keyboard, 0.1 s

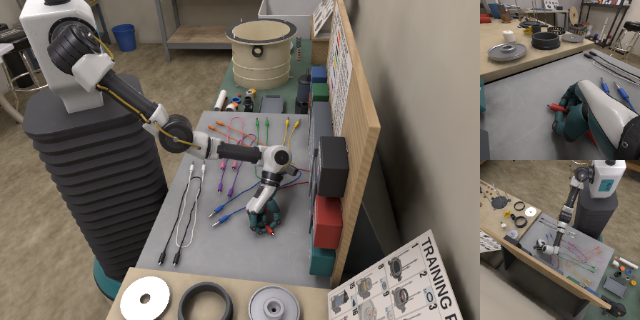R 44 797 617, 26 84 -48, -88 0 -47, 2, tips 18 34 106, 18 58 108, 6 43 74, -10 40 66, -21 39 60. Base. Camera 1583, -3 64 77, 100 5 0

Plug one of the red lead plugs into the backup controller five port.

> x2 thumb 1 7 -5 index 1 -6 -6 little 1 0 0
